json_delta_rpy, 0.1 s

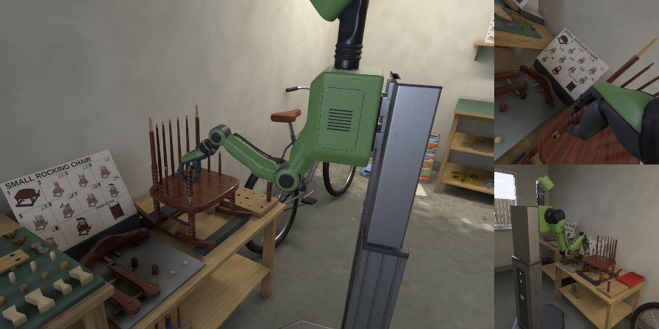R 573 -129 272, 7 0 -100, 99 8 7, 18, tips 15 31 124, 24 62 126, 6 65 125, -10 42 57. Base. Camera 17 917 838, 27 -88 -39, -95 -31 3

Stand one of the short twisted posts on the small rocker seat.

{"arm": {"position": {"x": -1.1, "y": -0.1, "z": -1.3}, "grip": 0.03}}
